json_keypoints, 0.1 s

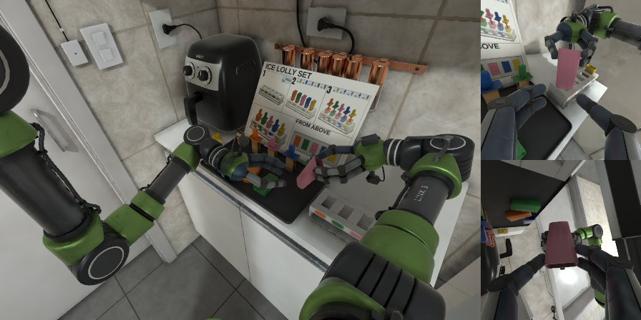R 573 87 1093, -76 58 -30, -63 -76 14, 41, tips 0 -29 145, 12 29 147, -12 30 146. L 498 149 1058, 75 -59 -32, -57 -81 15, 45, tips 0 32 145, 12 -31 147, -12 -29 147. Base. Camera 218 -169 1489, 36 66 -66, 83 -54 -9
{"right": {"points": [664.3, 18.5, 1128.5, 592.3, 110.8, 1088.3, 553.7, 64.2, 1096.8], "thumb": [0.0, -28.9, 145.3], "index": [11.5, 28.8, 146.5], "middle": [-11.5, 29.7, 146.5]}, "left": {"points": [408.8, 219.1, 1096.2, 479.6, 122.5, 1063.0, 516.7, 174.9, 1053.3], "thumb": [0.0, 31.9, 145.4], "index": [11.5, -30.7, 147.2], "middle": [-11.5, -29.5, 146.6]}, "base": [0.0, 0.0, 0.000]}

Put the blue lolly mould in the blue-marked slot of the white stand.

{"right": {"points": [661.2, -41.3, 1141.9, 610.2, 48.9, 1077.0, 573.8, 21.6, 1084.0], "thumb": [0.0, -19.3, 142.9], "index": [11.5, 21.3, 144.9], "middle": [-11.5, 21.5, 144.7]}, "left": {"points": [386.6, 247.3, 1114.0, 462.1, 159.8, 1066.7, 491.2, 220.7, 1051.2], "thumb": [0.0, 34.1, 145.4], "index": [11.5, -33.8, 147.1], "middle": [-11.5, -31.9, 146.5]}}
